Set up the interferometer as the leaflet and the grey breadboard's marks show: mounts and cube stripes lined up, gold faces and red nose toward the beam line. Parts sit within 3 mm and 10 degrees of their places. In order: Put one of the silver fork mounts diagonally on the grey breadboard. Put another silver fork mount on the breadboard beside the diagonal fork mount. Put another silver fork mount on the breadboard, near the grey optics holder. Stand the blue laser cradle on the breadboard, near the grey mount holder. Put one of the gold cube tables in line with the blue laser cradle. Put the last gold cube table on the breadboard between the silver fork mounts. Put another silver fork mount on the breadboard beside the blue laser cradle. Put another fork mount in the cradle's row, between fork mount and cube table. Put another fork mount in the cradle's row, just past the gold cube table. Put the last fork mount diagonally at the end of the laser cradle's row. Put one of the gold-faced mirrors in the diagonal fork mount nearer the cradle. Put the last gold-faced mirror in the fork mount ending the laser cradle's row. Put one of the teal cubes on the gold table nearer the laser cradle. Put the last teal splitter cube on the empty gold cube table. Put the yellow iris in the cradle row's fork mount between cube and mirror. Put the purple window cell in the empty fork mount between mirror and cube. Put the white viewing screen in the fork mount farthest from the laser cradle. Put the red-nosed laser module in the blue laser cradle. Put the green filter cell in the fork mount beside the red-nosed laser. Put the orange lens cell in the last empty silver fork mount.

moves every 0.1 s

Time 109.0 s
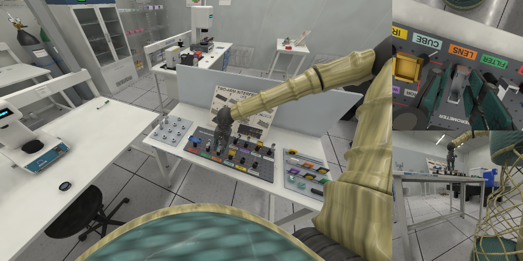C545 R532651369500600500408500540032e622520338

R499480500500500500514
R499469500e509489486
R494465503500503500500e505487488
R486470507500508500500e493486496
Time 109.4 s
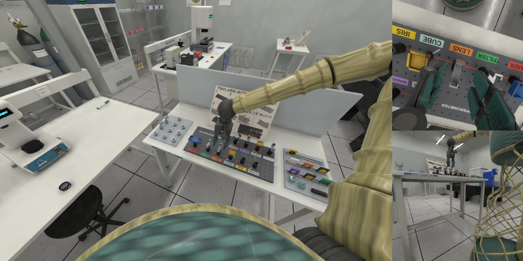C545 R531639370500600500409500542046e625515333

R476479514500512500500e477487508
R465490520500516500500e465490519
R458496524500518500500e457493525
R456499525500519500500e454496525
